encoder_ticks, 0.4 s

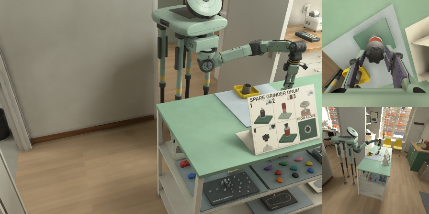R joints -61 108 75 74 -104 -110 113, 750 210 1041, 0 0 -100, 76 -66 0, 51. Torso joints 618. Base. Camera 1624 -1267 1891, -70 45 -55, 54 84 0
1354,3281,2896,2888,862,802,3336,51,618,0,0,2048

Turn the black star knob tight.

1345,3315,2939,2885,818,835,2758,51,618,0,0,2048
